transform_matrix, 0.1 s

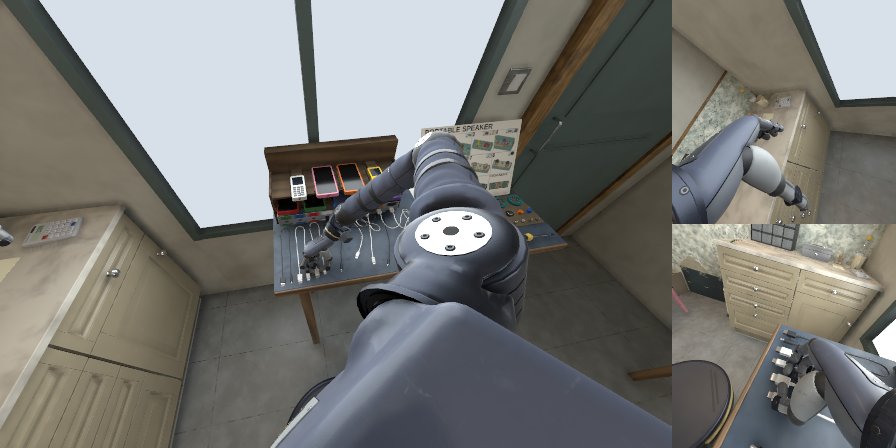R 374 -319 1, -28 32 -91, 69 72 4, 4, tips 18 33 106, 18 61 108, 6 43 74, -10 40 66, -21 39 59. L 607 60 454, 0 0 -100, -100 0 0, 96, tips 15 12 123, 21 -106 124, 4 -106 125, -13 -107 122, -28 -104 102. Base. Head -53 50. Camera 97 -61 691, 39 -51 -76, -79 -61 0
right matrix: -0.663 0.694 -0.280 0.374 0.619 0.719 0.316 -0.319 0.421 0.036 -0.906 0.001; gripper: 0.004; thumb: 0.018 0.033 0.106; index: 0.018 0.061 0.108; middle: 0.006 0.043 0.074; ring: -0.010 0.040 0.066; little: -0.021 0.039 0.059
left matrix: 0.000 -1.000 0.000 0.607 -1.000 0.000 0.000 0.060 0.000 0.000 -1.000 0.454; gripper: 0.096; thumb: 0.015 0.012 0.123; index: 0.021 -0.106 0.124; middle: 0.004 -0.106 0.125; ring: -0.013 -0.107 0.122; little: -0.028 -0.104 0.102
base: 0.000 0.000 0.000
head: -0.917 0.868

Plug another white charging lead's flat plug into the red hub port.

right matrix: -0.664 0.694 -0.280 0.373 0.618 0.719 0.317 -0.318 0.422 0.038 -0.906 -0.001; gripper: 0.001; thumb: 0.017 0.033 0.106; index: 0.019 0.058 0.108; middle: 0.006 0.044 0.073
left matrix: 0.000 -1.000 -0.001 0.608 -1.000 0.000 0.000 0.060 0.000 0.001 -1.000 0.454
